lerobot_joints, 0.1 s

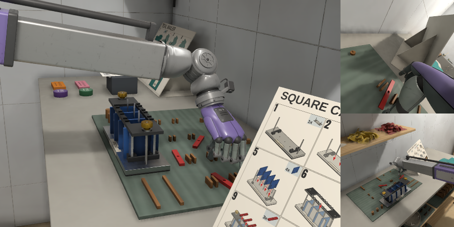R joints 6 80 268 -36 -75 85, 811 -175 858, -1 3 -100, 12 -99 -3, 62, tips 15 -7 122, 15 102 119, 6 37 87, -9 32 79, -18 32 70. Torso joints 690. Base. Camera 343 -799 1229, 43 84 -32, 90 -44 4
{"j1.pos": 5.7, "j2.pos": 80.2, "j3.pos": 267.9, "j4.pos": -35.5, "j5.pos": -74.9, "j6.pos": 85.5, "grip.pos": 66, "thumb_x.pos": 14.9, "thumb_y.pos": -7.4, "thumb_z.pos": 122.2, "index_x.pos": 15.5, "index_y.pos": 101.5, "index_z.pos": 119.2, "middle_x.pos": 5.9, "middle_y.pos": 36.6, "middle_z.pos": 86.7, "ring_x.pos": -9.1, "ring_y.pos": 31.8, "ring_z.pos": 78.6, "little_x.pos": -18.3, "little_y.pos": 32.0, "little_z.pos": 70.4, "t1.pos": 690.4, "forward.pos": 0.0, "left.pos": 0.0, "turn_left.pos": 0.0}

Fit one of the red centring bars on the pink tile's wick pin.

{"j1.pos": 5.5, "j2.pos": 79.2, "j3.pos": 267.7, "j4.pos": -35.9, "j5.pos": -73.9, "j6.pos": 86.5, "grip.pos": 66, "thumb_x.pos": 15.1, "thumb_y.pos": -7.7, "thumb_z.pos": 122.1, "index_x.pos": 15.5, "index_y.pos": 101.7, "index_z.pos": 119.0, "middle_x.pos": 5.9, "middle_y.pos": 36.7, "middle_z.pos": 86.6, "ring_x.pos": -9.2, "ring_y.pos": 31.8, "ring_z.pos": 78.2, "little_x.pos": -18.0, "little_y.pos": 32.0, "little_z.pos": 71.1, "t1.pos": 690.4, "forward.pos": -0.3, "left.pos": 0.0, "turn_left.pos": 0.0}
